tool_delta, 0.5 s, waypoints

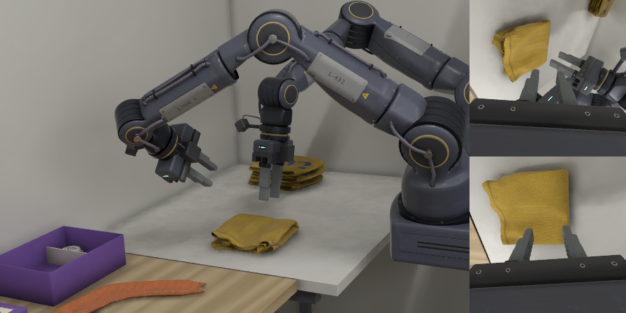R 52 489 1669, -13 98 -12, 46 17 87, 45. L -77 413 1575, 58 63 53, 31 -76 57, 26. Base. Camera 1362, -1 23 97, 100 5 0

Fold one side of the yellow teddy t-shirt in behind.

R515526501501493500500 L501506500499500500500
